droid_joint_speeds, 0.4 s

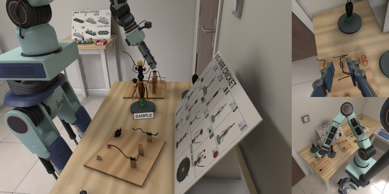R joints 12 48 57 133 73 -52 124, 438 212 146, 47 0 -88, 0 -100 0, 34. Torso joints 427. Base. Camera 532 -727 489, -12 86 -49, 99 12 -5

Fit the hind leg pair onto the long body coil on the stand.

[-0.06, 0.14, -0.12, -0.05, -0.17, -0.02, 0.08, 0.76, 0.000, 0.000, 0.000, 0.000]
